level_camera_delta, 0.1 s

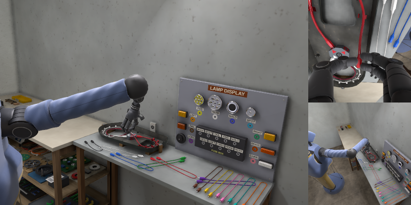R -145 717 1755, -24 96 13, -56 -3 -83, 5, tips 0 -16 159, 15 11 161, -15 13 161. Base. Camera 832, 1 28 96, 100 -4 0

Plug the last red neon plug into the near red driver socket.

R495511504509499511495t500520485i500485491m500485491 B500500500
